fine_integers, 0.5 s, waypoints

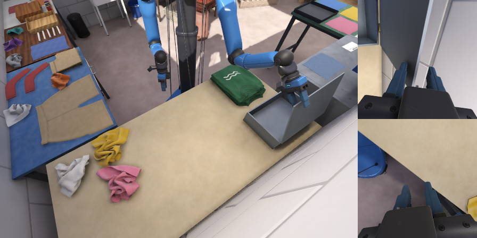R 376 -123 947, 24 0 -97, 97 1 24, 30. L 641 581 1167, 62 48 -62, 49 38 79, 41. Base. Camera 1133 108 1792, -51 -10 -85, -10 99 -6
37625,-12310,94727,20834,21043,2582,2978,64059,58150,116690,11076,22646,11031,4054,0,0,0

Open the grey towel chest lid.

37616,-12318,94728,20836,21044,2578,2978,68856,61942,117996,11213,22896,10743,4045,-1,3,1
